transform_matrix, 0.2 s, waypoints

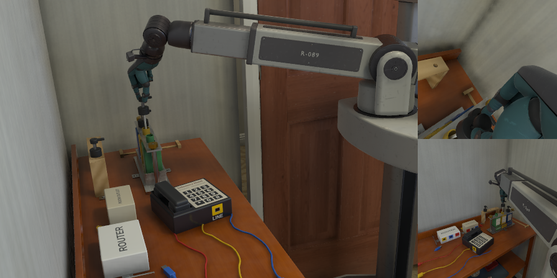R 635 -365 256, -2 1 -100, 35 -93 -2, 2, tips 16 32 122, 16 64 122, 7 33 70, -8 28 64, -17 31 56. Base. Camera 859 1041 666, -27 -89 -37, -95 31 -7
matrix: 0.935 0.355 -0.024 0.635 0.355 -0.935 0.013 -0.365 -0.018 -0.020 -1.000 0.256; gripper: 0.002; thumb: 0.016 0.032 0.122; index: 0.016 0.064 0.122; middle: 0.007 0.033 0.070; ring: -0.008 0.028 0.064; little: -0.017 0.031 0.056
base: 0.000 0.000 0.000

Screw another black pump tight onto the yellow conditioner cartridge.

matrix: 0.935 0.355 -0.022 0.635 0.355 -0.935 0.012 -0.364 -0.016 -0.019 -1.000 0.215; gripper: 0.000; thumb: 0.018 0.048 0.116; index: 0.017 0.051 0.119; ring: -0.008 0.029 0.063; little: -0.016 0.031 0.057
